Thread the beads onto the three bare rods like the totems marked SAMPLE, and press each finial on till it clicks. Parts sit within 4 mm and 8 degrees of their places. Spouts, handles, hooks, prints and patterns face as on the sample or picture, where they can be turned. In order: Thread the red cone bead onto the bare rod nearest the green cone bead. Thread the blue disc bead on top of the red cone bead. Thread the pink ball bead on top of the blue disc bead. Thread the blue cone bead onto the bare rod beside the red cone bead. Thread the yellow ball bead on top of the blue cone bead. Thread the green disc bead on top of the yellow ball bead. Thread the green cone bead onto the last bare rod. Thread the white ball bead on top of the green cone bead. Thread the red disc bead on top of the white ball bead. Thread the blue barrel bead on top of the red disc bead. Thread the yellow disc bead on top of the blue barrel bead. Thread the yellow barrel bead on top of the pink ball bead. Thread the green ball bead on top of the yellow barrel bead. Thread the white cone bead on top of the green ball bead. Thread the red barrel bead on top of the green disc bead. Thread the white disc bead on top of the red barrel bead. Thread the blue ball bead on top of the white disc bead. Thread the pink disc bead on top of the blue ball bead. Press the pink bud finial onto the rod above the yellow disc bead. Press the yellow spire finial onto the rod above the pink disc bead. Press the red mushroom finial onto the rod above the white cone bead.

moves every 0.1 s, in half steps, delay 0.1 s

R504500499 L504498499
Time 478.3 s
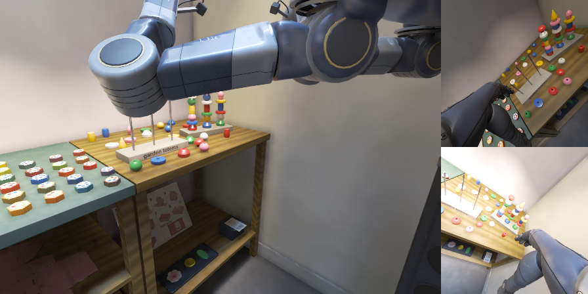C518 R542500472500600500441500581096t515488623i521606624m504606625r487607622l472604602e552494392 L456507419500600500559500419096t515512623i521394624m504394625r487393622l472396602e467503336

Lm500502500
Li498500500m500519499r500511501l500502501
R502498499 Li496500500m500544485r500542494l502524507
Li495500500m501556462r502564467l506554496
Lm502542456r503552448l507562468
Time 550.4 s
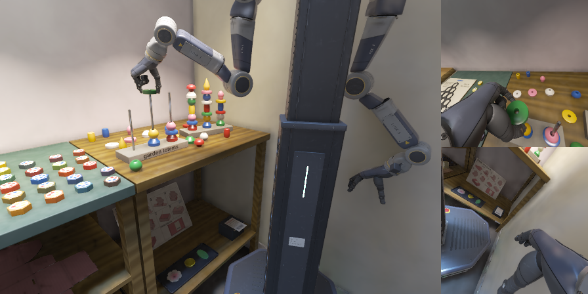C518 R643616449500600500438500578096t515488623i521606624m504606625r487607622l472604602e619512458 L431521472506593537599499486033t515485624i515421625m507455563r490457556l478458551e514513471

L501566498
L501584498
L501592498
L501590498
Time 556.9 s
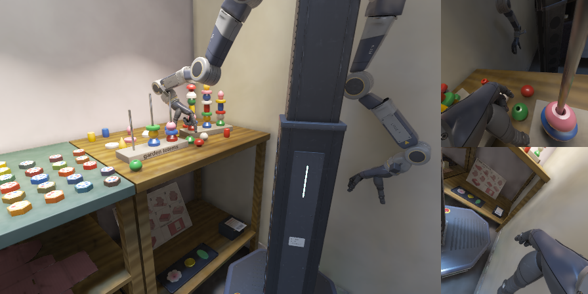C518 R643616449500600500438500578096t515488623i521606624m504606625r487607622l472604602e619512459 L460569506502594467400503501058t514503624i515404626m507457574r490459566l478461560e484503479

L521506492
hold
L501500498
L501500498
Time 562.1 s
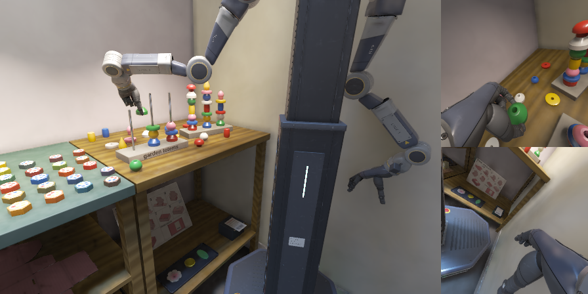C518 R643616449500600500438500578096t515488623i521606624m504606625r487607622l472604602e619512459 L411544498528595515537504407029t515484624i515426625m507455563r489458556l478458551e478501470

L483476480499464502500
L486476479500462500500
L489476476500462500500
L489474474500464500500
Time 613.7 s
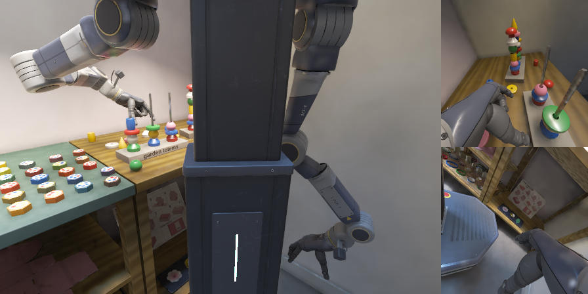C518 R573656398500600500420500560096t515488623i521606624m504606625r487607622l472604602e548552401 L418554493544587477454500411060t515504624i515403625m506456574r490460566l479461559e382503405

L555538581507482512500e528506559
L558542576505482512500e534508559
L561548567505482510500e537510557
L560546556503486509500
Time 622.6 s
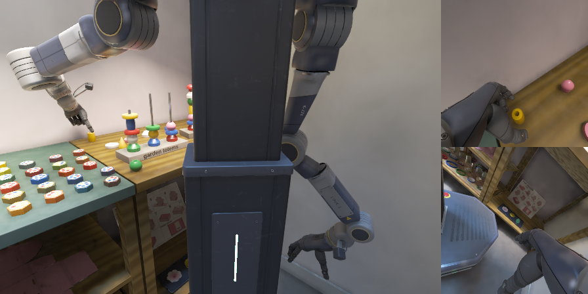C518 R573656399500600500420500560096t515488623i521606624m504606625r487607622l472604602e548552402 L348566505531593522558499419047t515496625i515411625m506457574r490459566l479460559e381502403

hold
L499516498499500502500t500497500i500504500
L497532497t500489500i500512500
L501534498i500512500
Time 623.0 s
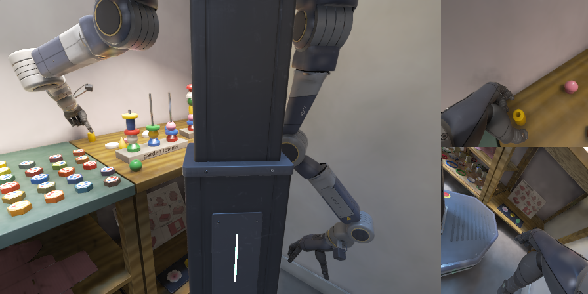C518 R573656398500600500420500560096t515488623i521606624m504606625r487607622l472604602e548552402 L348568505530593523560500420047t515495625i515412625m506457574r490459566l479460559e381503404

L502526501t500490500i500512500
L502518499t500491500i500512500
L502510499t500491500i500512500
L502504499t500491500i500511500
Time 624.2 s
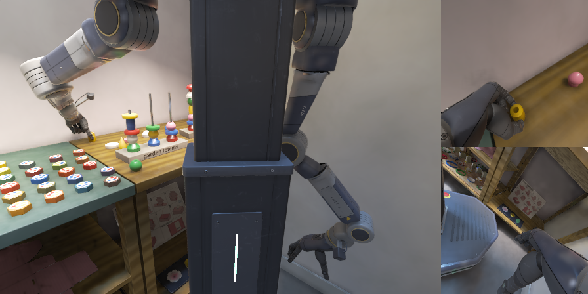C518 R573656398500600500420500560096t515488623i521606624m504606625r487607622l472604602e548552402 L347576505530593522559500420016t515477624i516436625m506456571r490459562l479460556e384507406

L512436493500510500500i502514496m500500497r500500497l500500498
L526418491500516500500
L545412489500522500500m500500497r500499497l500499498
L564414488500526500500e481460465
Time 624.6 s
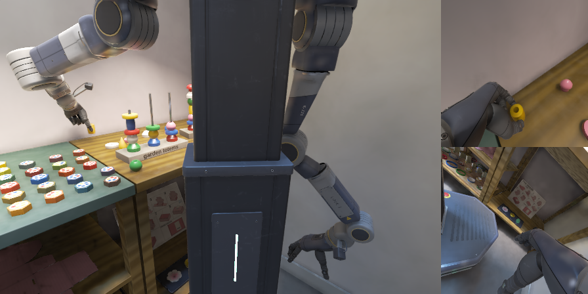C518 R573656398500600500420500560096t515488623i521606624m504606625r487607622l472604602e548552402 L350563504531593520554500416016t515477624i516436625m506456567r490460559l479460554e380501401

L579422489500530500500m500500497r500499498l500499498e484460470
L587428489500532500500
L591434490501534498500
L593436491501534498500t502485497m500499498r499499499l500499499
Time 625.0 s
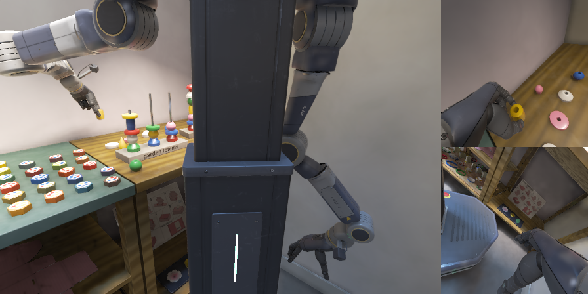C518 R573656398500600500420500560096t515488623i521606624m504606625r487607622l472604602e548552402 L366546501534593513535501406016t515477624i516436625m507456564r490459557l478459552e376493394

L594438493501536498500e496474499
L596440494500536500500
L598444494500536500500
L600446495499536498500
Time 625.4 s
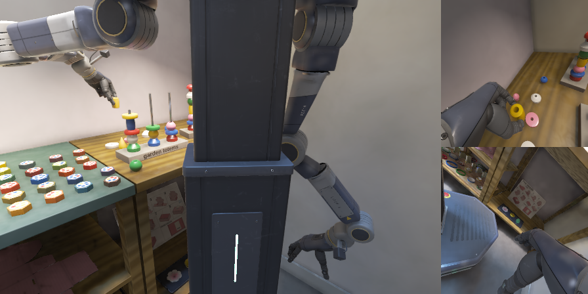C518 R573656398500600500420500560096t515488623i521606624m504606625r487607622l472604602e548552402 L386533499536593504509501400016t515477624i516436625m507455562r490458556l478458551e375488394

L600446495499536498500e502478528
L600448495500536500500e503476530
L600450495500534500500e506480535
L602454494500532500500e507478538
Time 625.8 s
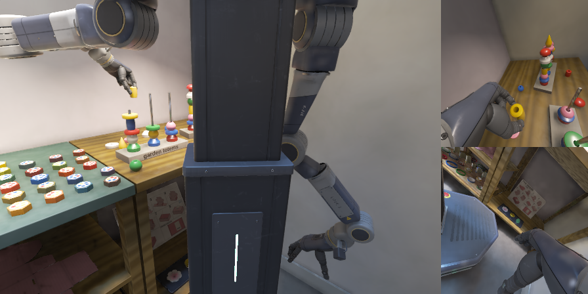C518 R573656399500600500420500560096t515488623i521606624m504606625r487607622l472604602e548552402 L408522498536593493482500402016t515477624i516436625m507455562r490458556l478458551e376483399

L603458490500530500500e509480538
L603464485500528500500e510484536
L599476478501526498500e510490535
L588490472501522498500e508494523
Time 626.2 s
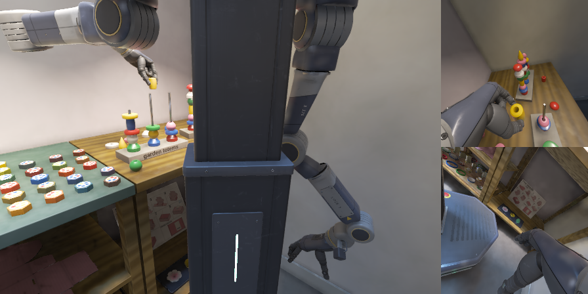C518 R573656398500600500420500560096t515488623i521606624m504606625r487607622l472604602e548552401 L430513496533593485459500409016t515477624i516436625m507455562r490458556l478458551e378479407

L566500474500514500500
L544504478500508500500
L521504486
hold
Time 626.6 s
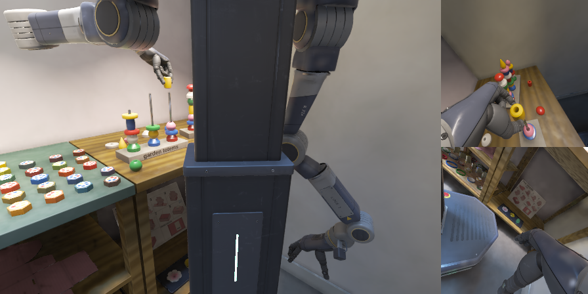C518 R573656398500600500420500560096t515488623i521606624m504606625r487607622l472604602e548552402 L445513490531593481449500414016t515477624i516436625m507455562r490458556l478458551e379478410

hold
hold
L502498499
L502500499
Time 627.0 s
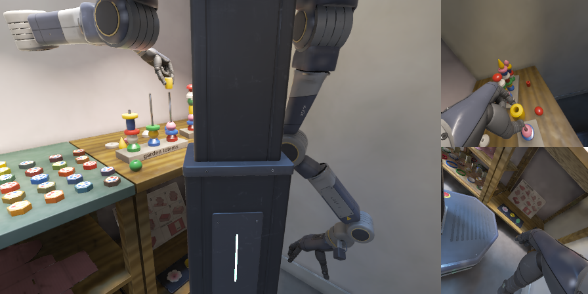C518 R573656398500600500420500560096t515488623i521606624m504606625r487607622l472604602e548552402 L445513490532593481448500414016t515477624i516436625m507455562r490458556l478458551e379479410

L502508501
L499518502
L499524502
L502528501
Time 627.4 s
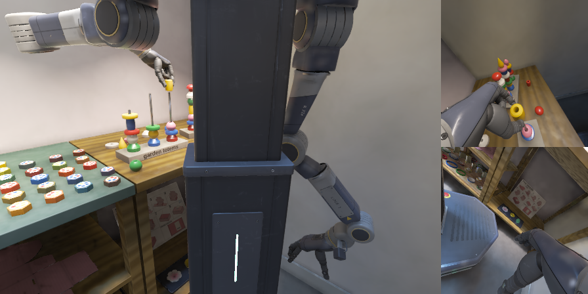C518 R573656398500600500420500560096t515488623i521606624m504606625r487607622l472604602e548552402 L445516490532593481448500414016t515477624i516436625m507455562r490458556l478458551e379480410

L502538499
L501550496500500500500e501524496
L501570498e502532494
L501584498e504540495
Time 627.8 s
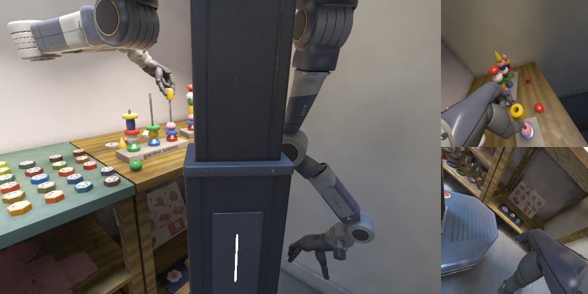C518 R573656398500600500420500560096t515488623i521606624m504606625r487607622l472604602e548552401 L445526491532593481448500414016t515477624i516436625m507455562r490458556l478458551e379485410

L501586498e506544495
L501578498
L501558498
L501536498
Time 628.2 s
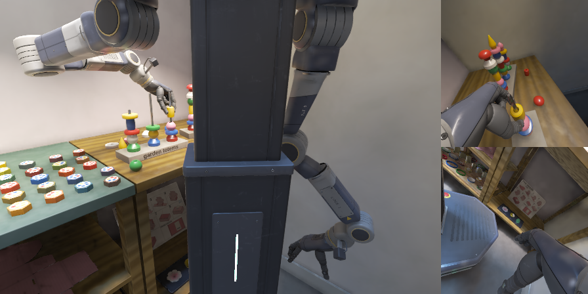C518 R573656398500600500420500560096t515488623i521606624m504606625r487607622l472604602e548552401 L445544491532593481448500414017t515477624i516436625m507455562r490458556l478458551e380494409

L501518498
hold
hold
Lt502489498i501510497r500499500
L502500499t500496499i500504499r500499500
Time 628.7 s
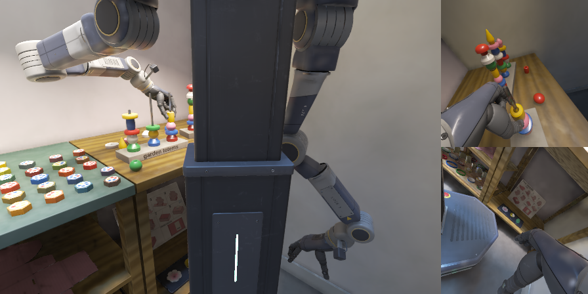C518 R573656398500600500420500560096t515488623i521606624m504606625r487607622l472604602e548552401 L445548491532593481448500414017t515477624i516436625m507455562r490458556l478458551e381497409

Lt500501500i500499500r500501500
L501498498t500502500i501498500r500501500
L494484500t500503500i501497500
L486468504t500504500i500496500
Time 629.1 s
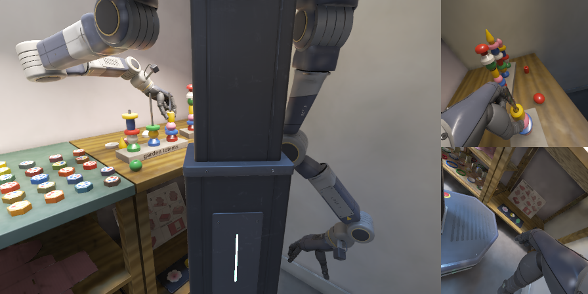C518 R573656398500600500420500560096t515488623i521606624m504606625r487607622l472604602e548552401 L445548491532593481448500414019t515479624i515434626m507455562r490458556l478458551e381498409

L473448506500502500500t500511500i500486500m500501505r500500503l500502504e493472502
L460434509502506501500t500517500i499479500m500501506r500501504l500501503e493464504
L447430503503516503500t500515500i499480500m500500506r500501507l501502506
L437430495503528505500m500500506l501500503
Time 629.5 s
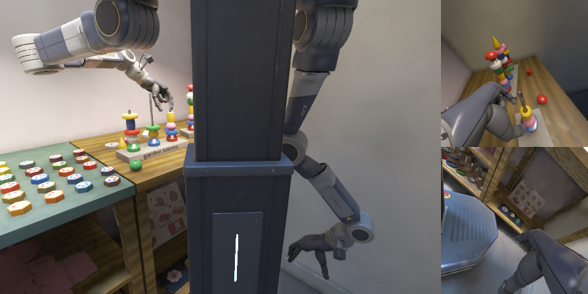C518 R573656398500600500420500560096t515488623i521606624m504606625r487607622l472604602e548552402 L439538492531593481447501415035t515489625i516421626m507456566r490459559l478459554e380492409

L434438484503534505500m500500506r500501504l500500503
L440448471505536506500t500501500r500500502l500500502e497472503
L448458459505536506500r500500502e495472496
L455462449505536506500r500500502
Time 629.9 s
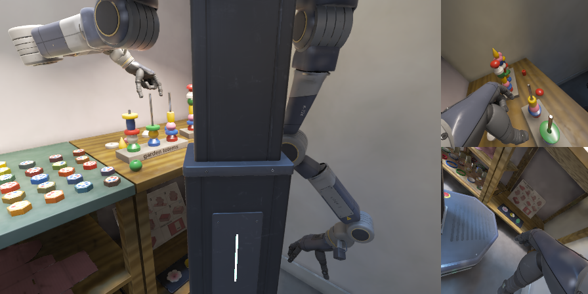C518 R573656399500600500420500560096t515488623i521606624m504606625r487607622l472604602e548552402 L425524490523595477428501430051t515498625i515409626m507456573r490460564l478460558e379486410

L466466439505536504500l501500501
L477472432503536503500
L487478425503534503500l501501501e490490465
L495484421505534504500e489492459
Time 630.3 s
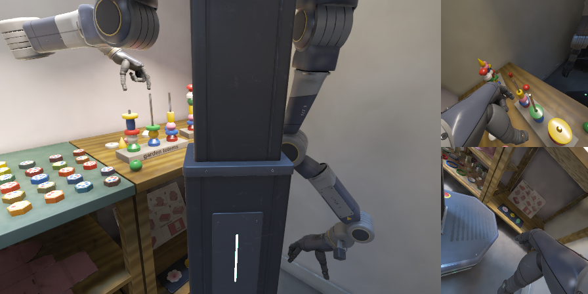C518 R573656398500600500420500560096t515488623i521606624m504606625r487607622l472604602e548552401 L416517477514596476412501452051t515498625i515409626m507456574r490460566l479460559e377484405

L503490415505534504500e491502455
L506498412506534502500e492512450
L509512415504532501500e495518448
L514526421504526501500e498520451
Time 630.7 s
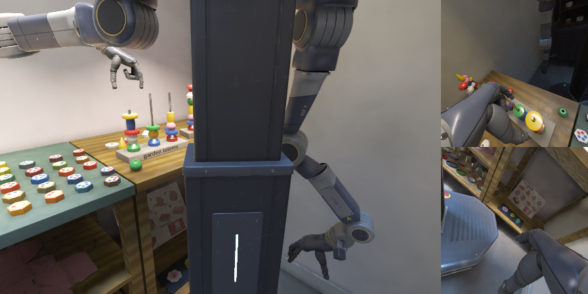C518 R573656398500600500420500560096t515488623i521606624m504606625r487607622l472604602e548552402 L415515459505598479403500476051t515498625i515409626m507456574r490460566l479461560e375484394

L518540428502514501500e502532446
L517552436e505538441
L519568443e511542445
L522580450e515548450
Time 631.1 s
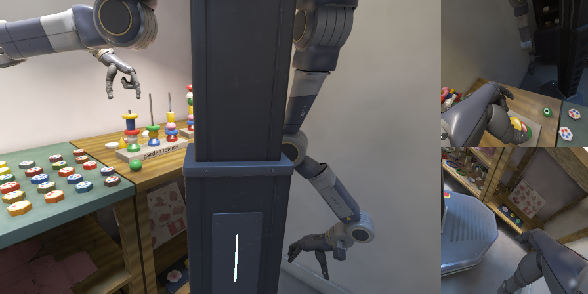C518 R573656398500600500420500560096t515488623i521606624m504606625r487607622l472604602e548552401 L418524443502598480401500488051t515498625i515409626m507456574r490460566l479461560e375490382

L522588456e518550453
L522592461500502500500e521550458
L521594465e524548461
L523592467500500500500e525544466
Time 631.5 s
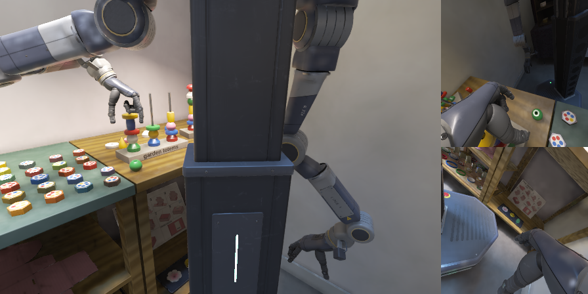C518 R573656398500600500420500560096t515488623i521606624m504606625r487607622l472604602e548552402 L422543434502598480401500489051t515498625i515409626m507456574r490460566l479461560e379501371

L521588471e526540470
L518582474e525536474
L514562481e518526481
L510542486e512516489
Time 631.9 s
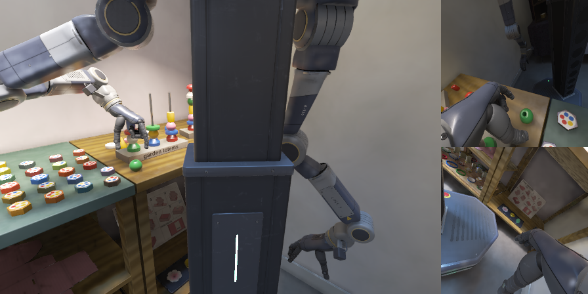C518 R573656398500600500420500560096t515488623i521606624m504606625r487607622l472604602e548551401 L426563427502598479401500489051t515498625i515409626m507456574r490460566l479461560e384510364

L504520493
hold
L501498498
hold
L501502498t500497500i500503500
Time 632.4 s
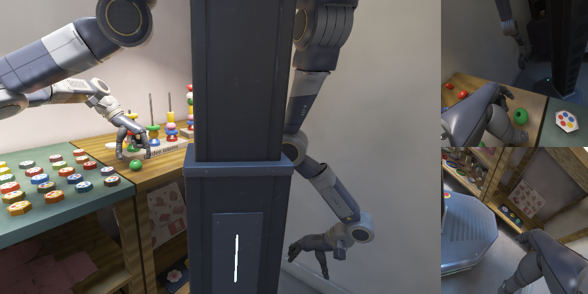C518 R573656398500600500420500560096t515488623i521606624m504606625r487607622l472604602e548552401 L428569426502598480401500489051t515498625i515409626m507456574r490460566l479461560e386512363

L500518500t500489500i500511500
L500532500t500489500
L502532501t500490500i500510500
L502526501t500490500i500511500
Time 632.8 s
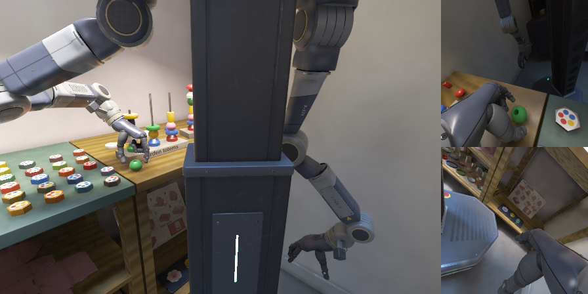C518 R573656398500600500420500560096t515488623i521606624m504606625r487607622l472604602e548552401 L427574426502598479401500489036t515488625i515419626m507456574r490460566l479461560e387514363

L501516498t500491500i500512500
L501508498t500491500i500506500
Lt500502500
Lt500496499i501508498m500500499r500500499l500500499
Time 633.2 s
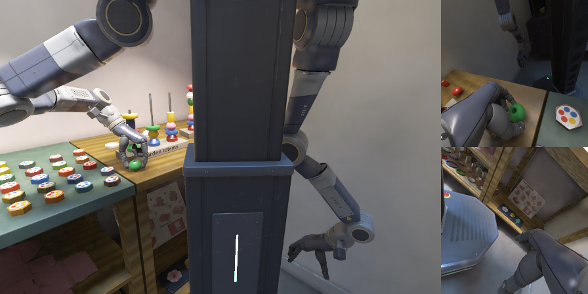C518 R573656398500600500420500560096t515488623i521606624m504606625r487607622l472604602e548552401 L427577426502598479401500489024t515480625i515427626m507456574r490460566l479461560e388516363

Lt501490497i502515496m500500497r500500497l500500497
Lt501484496i502517495l501500497
Li502515496m500500497r500500497
Lt501482496i502516496m500500497r500500497l501499497
L501496498m500500497
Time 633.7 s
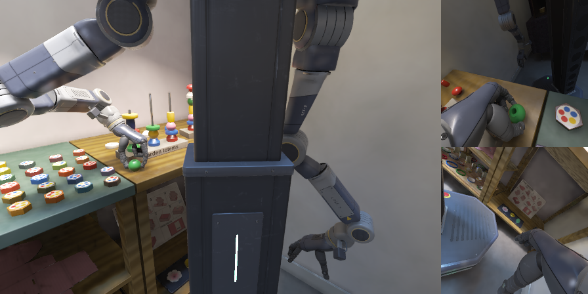C518 R573656398500600500420500560096t515488623i521606624m504606625r487607622l472604602e548552401 L427577426502598479401500489023t515481624i515431625m507456571r490460563l479461557e388516363

L501480498m500500497r500500497
L502462499m500500497r500500497l500500498
L507438504502492501500
L511416512500486500500t502483497m500500497r500499497l500500498e487474496
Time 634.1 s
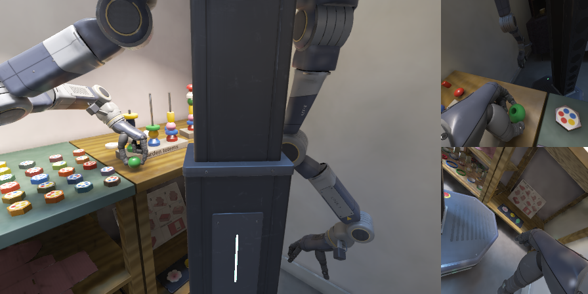C518 R573656398500600500420500560096t515488623i521606624m504606625r487607622l472604602e548552401 L427573426502598480401500489023t515481624i515430625m507456567r490460560l479460554e387514363

L520408523500482500500e481472509
L527410533500478500500e480476523
L533416548500474500500m500499498r500499499l500499499
L537420557500474500500
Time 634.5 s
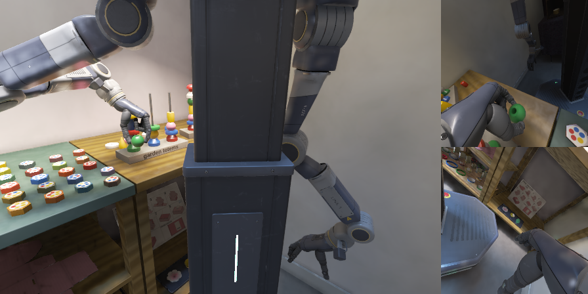C518 R573656398500600500420500560096t515488623i521606624m504606625r487607622l472604602e548552401 L431554431505598481403500475023t515481624i515430625m507456564r490459557l479460552e384509365

L539426564501472498500
L535428569501470498500r499499499l500499499e480470567
L530432574500470500500e480460573
L525434577500470500500e484460573
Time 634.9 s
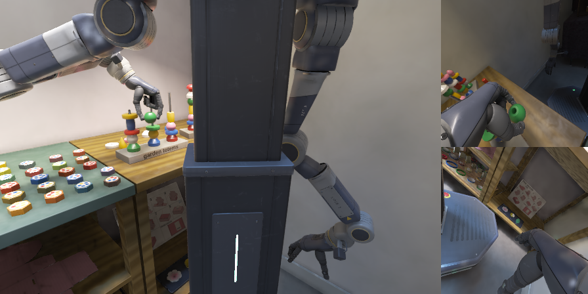C518 R573656398500600500420500560096t515488623i521606624m504606625r487607622l472604602e548552402 L439537445509598482410500456023t515481624i515430625m507455563r490459557l478459551e379504378

L522436580501470498500e490460572
L519440583501470498500e495456572
L514444586500472500500
L511446587500474500500
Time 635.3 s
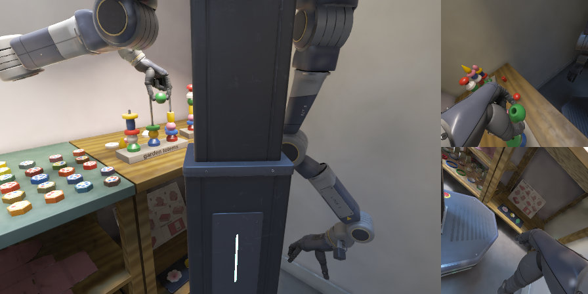C518 R573656399500600500420500560096t515488623i521606624m504606625r487607622l472604602e548552401 L444524464513598484422500437023t515481624i515430625m507455563r490458556l478458551e377494394

L509458588502476501500
L506470583502480501500e515468561
L501486565502486501500e513476546
L499498544502492501500e508486528
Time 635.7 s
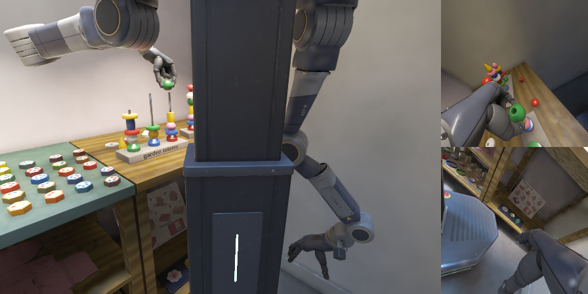C518 R573656398500600500420500560096t515488623i521606624m504606625r487607622l472604602e548551401 L446514483516598486435500424023t515481624i515430625m507455563r490458556l478458551e379486410

L499502518e506500514
L499498502e503502505
hold
hold
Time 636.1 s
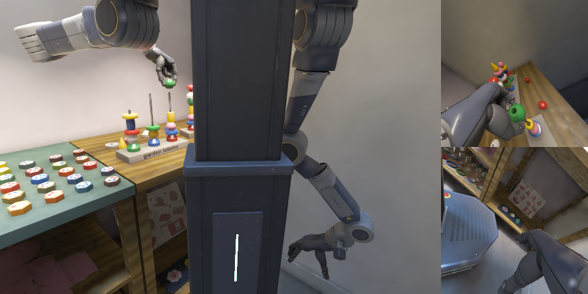C518 R573656398500600500420500560096t515488623i521606624m504606625r487607622l472604602e548552401 L446514490516598487437500422023t515481624i515430625m507455563r490458556l478458551e380485414

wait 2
L501500498
hold
Lt500483496r500499500
hold
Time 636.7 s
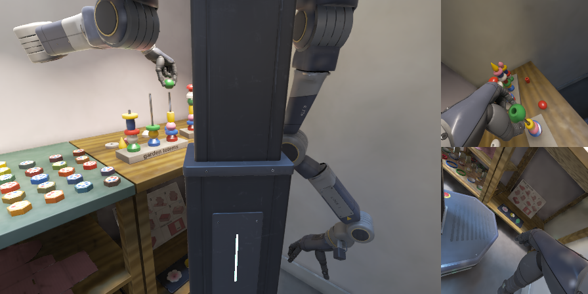C518 R573656398500600500420500560096t515488623i521606624m504606625r487607622l472604602e548552402 L446514489516598487437500422023t515481624i515430625m507455563r490458556l478458551e380485413

hold
L500510500
L500520500
L502524501
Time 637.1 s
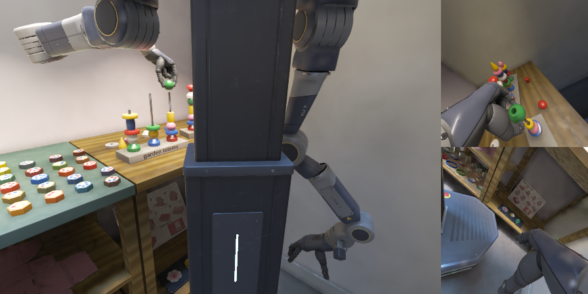C518 R573656398500600500420500560096t515488623i521606624m504606625r487607622l472604602e548552402 L446516490516598487437500422023t514481624i515430625m507455563r490457556l478458551e380486413

L502526499
L501538498
L501550498e500522492
L501562498
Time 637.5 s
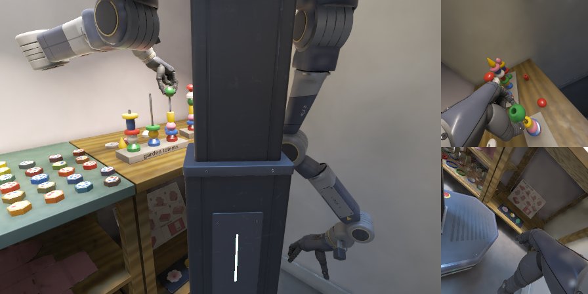C518 R573656398500600500420500560096t515488623i521606624m504606625r487607622l472604602e548552402 L446524490516598487437500422023t514481624i515430625m507455563r490457556l478458551e381490413

L501566496
L501556498
L501536498500498500500
L501516498
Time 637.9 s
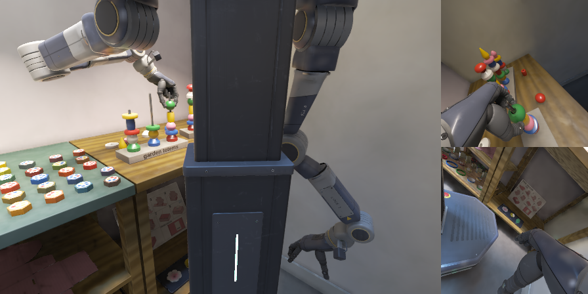C518 R573656398500600500420500560096t515488623i521606624m504606625r487607622l472604602e548552402 L446537490516598487438500422023t514481624i515430625m507455563r490457556l478458551e382497411

hold
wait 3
L502500499t502487498i502512498
Lt501496499i501504499
Lt500501500i500499500
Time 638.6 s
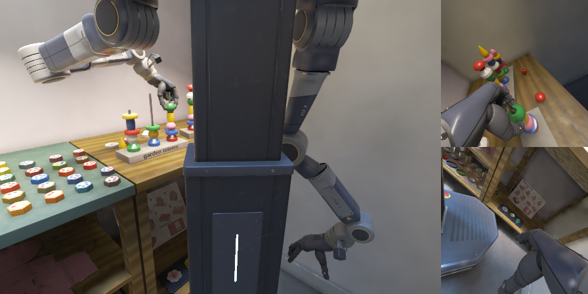C518 R573656398500600500420500560096t515488623i521606624m504606625r487607622l472604602e548552402 L446538490516598487438500422023t514481624i515430625m507455563r490457556l478458551e382498410

L499500498t500502500i500498500
L489494503500498500500t500503500i500497500
L475490513500494500500t500504500i500496500e498488501
L462494534499484498500t500511500i500487500m500501505r500501502l500501504e500488508
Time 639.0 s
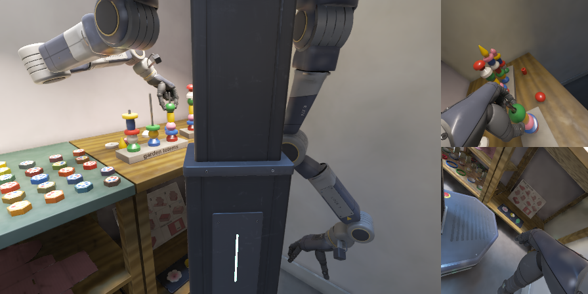C518 R573656398500600500420500560096t515488623i521606624m504606625r487607622l472604602e548552402 L445538490516598487438500421027t515483624i515427625m507455563r490457556l478458551e382498410

L455504553499476498500t500518500i500480500m500501506r500502506l500501503e505496516
L452508563499470496500i500481500m500500506r500501504l501502506e508498521
L449510564497466495500m500500506r500501503l500501503
L448512560497464495500m499500505r500500502
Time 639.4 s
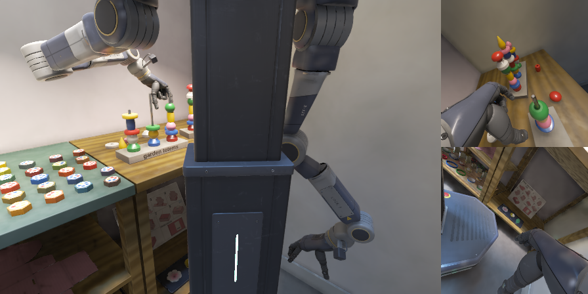C518 R573656398500600500420500560096t515488623i521606624m504606625r487607622l472604602e548552401 L435538501521597489452500412052t515499624i515408625m507456568r490459561l478460554e382497413

L451510556499464496500m499501504l500500502
L451510552499464496500r500500502
L451514550499466496500m500500501r500500502
L452518548502466494500r500500502l501500502e509500517
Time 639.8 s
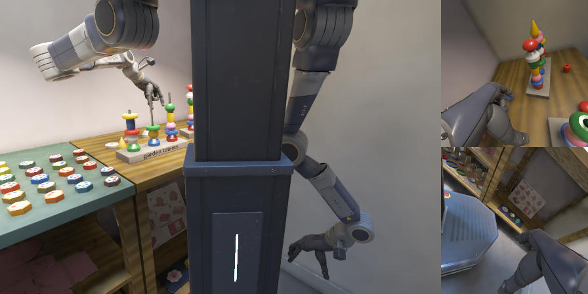C518 R573656398500600500420500560096t515488623i521606624m504606625r487607622l472604602e548552401 L424541514527596493477500403057t515502624i515404625m506457573r490459563l478460557e385497417

L454524542502466494500r500500502e508500515
L456530535501468496500
L463538526501470496500r500501501
L468550517501470496500
